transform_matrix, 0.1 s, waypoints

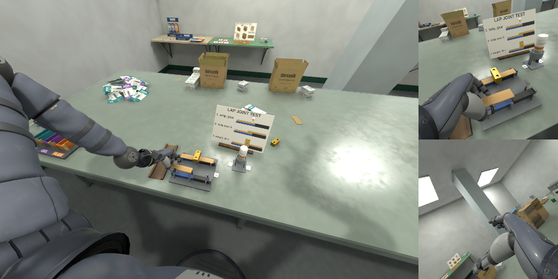R 541 -280 715, 94 33 -3, 31 -88 37, 96, tips 15 -12 123, 21 106 124, 4 106 125, -13 107 122, -28 104 102. L 421 260 85, 2 -45 -89, -100 -5 0, 10, tips 15 -30 124, 15 -65 125, 7 -45 63, -10 -42 56, -22 -41 51. Base. Head 17 45. Camera 129 23 609, 67 21 -71, 30 -95 0
right matrix: -0.098 0.313 0.945 0.541 0.354 -0.876 0.327 -0.280 0.930 0.366 -0.025 0.715; gripper: 0.096; thumb: 0.015 -0.012 0.123; index: 0.021 0.106 0.124; middle: 0.004 0.106 0.125; ring: -0.013 0.107 0.122; little: -0.028 0.104 0.102
left matrix: 0.040 -0.999 0.023 0.421 -0.891 -0.046 -0.451 0.260 0.452 -0.003 -0.892 0.085; gripper: 0.010; thumb: 0.015 -0.030 0.124; index: 0.015 -0.065 0.125; middle: 0.007 -0.045 0.063; ring: -0.010 -0.042 0.056; little: -0.022 -0.041 0.051
base: 0.000 0.000 0.000
head: 0.303 0.788

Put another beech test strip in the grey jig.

right matrix: -0.100 0.314 0.944 0.540 0.355 -0.875 0.328 -0.278 0.930 0.368 -0.024 0.716
left matrix: 0.045 -0.999 0.030 0.420 -0.887 -0.054 -0.458 0.258 0.459 -0.005 -0.888 0.079; gripper: 0.000; thumb: 0.016 -0.043 0.120; index: 0.017 -0.051 0.121; middle: 0.007 -0.045 0.062; ring: -0.011 -0.042 0.057; little: -0.021 -0.041 0.051
base: 0.000 0.000 0.001
head: 0.286 0.777
